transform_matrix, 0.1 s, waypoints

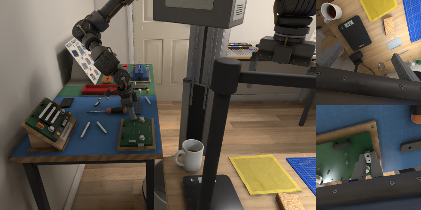R 318 -147 43, -14 17 -97, -78 -63 0, 12. L 398 412 363, 0 0 -100, 0 100 0, 110. Camera 998 479 590, -72 -51 -47, -59 81 2
right matrix: 0.613 -0.777 -0.142 0.318 -0.757 -0.630 0.172 -0.147 -0.223 0.002 -0.975 0.043; gripper: 0.012
left matrix: -1.000 0.000 0.000 0.398 0.000 1.000 0.000 0.412 0.000 0.000 -1.000 0.363; gripper: 0.110

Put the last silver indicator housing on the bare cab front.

right matrix: 0.610 -0.780 -0.140 0.318 -0.760 -0.626 0.175 -0.148 -0.224 0.000 -0.975 0.038; gripper: 0.000
left matrix: -1.000 -0.008 0.000 0.398 -0.008 1.000 0.000 0.412 0.000 0.000 -1.000 0.363
